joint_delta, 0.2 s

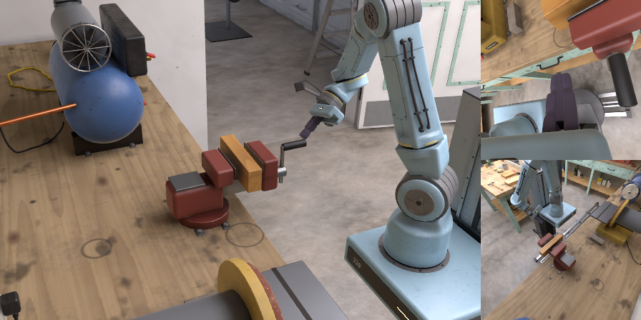R joints 56 17 -41 132 -93 -92 -98, 201 -309 221, 76 20 -62, -3 -94 -34, 0. Torso joints 570. Base. Camera 855 759 888, -34 -78 -52, -92 40 1

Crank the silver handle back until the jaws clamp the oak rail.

R542574505530538495375500 B500500500
